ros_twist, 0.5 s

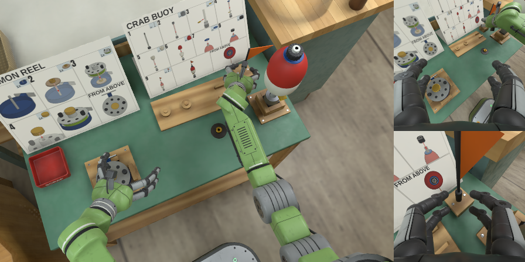R 720 -429 71, 54 -57 -62, -72 -69 0, 39, tips 19 -28 147, 18 27 146, -18 27 146, -18 -28 147. L 537 59 273, 54 -54 -64, -71 -70 0, 124, tips 19 70 147, 18 -70 146, -18 -70 147, -18 70 147. Camera 281 -1 1157, 28 -16 -95, -48 -88 0

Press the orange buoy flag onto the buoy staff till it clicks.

right_twist: {linear: {x: 0.015, y: -0.014, z: -0.006}, angular: {x: 0.02, y: 0.00, z: 0.02}}
right_gripper: {position: 0.039}
right_thumb: {thumb_x: 0.000, thumb_y: 0.000, thumb_z: 0.000}
right_index: {index_x: 0.000, index_y: 0.000, index_z: 0.000}
right_middle: {middle_x: 0.000, middle_y: 0.000, middle_z: 0.000}
right_ring: {ring_x: 0.000, ring_y: 0.000, ring_z: 0.000}
left_twist: {linear: {x: 0.000, y: 0.000, z: 0.000}, angular: {x: 0.00, y: 0.00, z: 0.00}}
left_gripper: {position: 0.124}
left_thumb: {thumb_x: 0.000, thumb_y: 0.000, thumb_z: 0.000}
left_index: {index_x: 0.000, index_y: 0.000, index_z: 0.000}
left_middle: {middle_x: 0.000, middle_y: 0.000, middle_z: 0.000}
left_ring: {ring_x: 0.000, ring_y: 0.000, ring_z: 0.000}
